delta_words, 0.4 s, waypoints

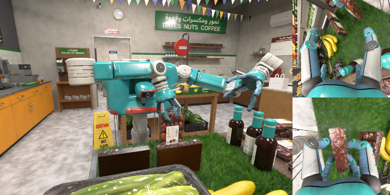R 108 220 603, 31 93 -17, -53 2 -85, 53, tips 0 -39 123, 24 0 121, 0 27 122, -32 0 123. L 371 118 574, -73 58 -35, -23 27 94, 126, tips 0 73 123, 73 0 123, 0 -73 123, -73 0 123. Camera 369, 0 22 98, 100 0 0

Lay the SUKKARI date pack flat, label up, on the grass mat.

R right 34 up 24 away 10 tipnear 5 ccw 7 tipright 4 close 15t500506499i488500495m500484494r523500491 L right 0 tipaway 0
